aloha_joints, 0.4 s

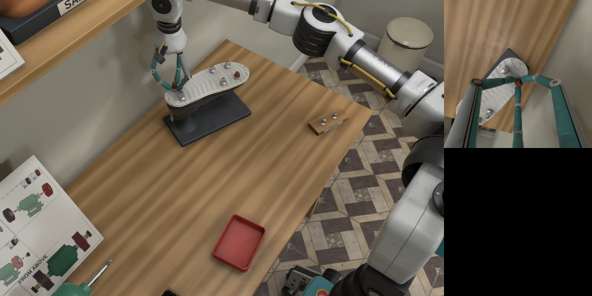R joints 102 10 -89 34 -88 97 -150, 736 -61 184, 0 -1 -100, 100 -10 0, 18, tips 0 -15 199, 14 7 200, -13 7 199. Torso joints 296. Base. Camera 113 537 1071, 35 -47 -81, -78 -63 3
[1.780, 0.170, -1.558, 0.599, -1.537, 1.696, -2.614, 0.10, 0.000, -0.015, 0.199, 0.014, 0.007, 0.200, -0.013, 0.007, 0.199, 0.296, 0.000, 0.000, 0.000]

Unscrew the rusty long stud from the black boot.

[1.781, 0.174, -1.558, 0.607, -1.538, 1.691, -2.418, 0.12, 0.000, -0.016, 0.199, 0.014, 0.007, 0.200, -0.014, 0.008, 0.199, 0.296, 0.000, 0.000, 0.000]
